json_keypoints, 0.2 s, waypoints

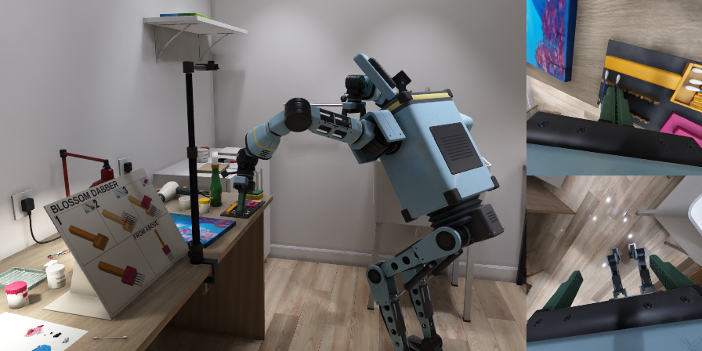R 363 43 298, 0 0 -100, 0 -100 0, 110. L 399 669 27, -23 36 -91, 50 -76 -43, 1. Base. Camera -957 1633 556, 76 -61 -23, -62 -78 -1
{"right": {"points": [363.2, 42.9, 417.7, 363.2, 108.0, 297.8, 363.1, -22.0, 297.7]}, "left": {"points": [427.0, 626.2, 135.5, 404.2, 660.9, 22.4, 393.6, 676.8, 31.4]}, "base": [0.0, 0.0, 0.000]}

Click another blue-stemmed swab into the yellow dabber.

{"right": {"points": [363.1, 42.9, 417.7, 363.1, 108.0, 297.8, 363.1, -22.0, 297.7]}, "left": {"points": [430.8, 620.4, 146.6, 409.0, 656.2, 33.7, 399.6, 671.7, 42.2]}, "base": [0.0, 0.1, 0.000]}
